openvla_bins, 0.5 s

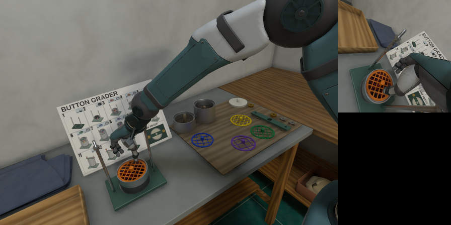R -142 145 641, 12 85 52, -87 -16 46, 57, tips 15 11 125, 21 83 126, 4 83 126. Base. Camera 586, -11 -85 -51

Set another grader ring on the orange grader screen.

159 48 134 131 149 143 255 125 110 121 128 146 120 128 147 121 128 128 128
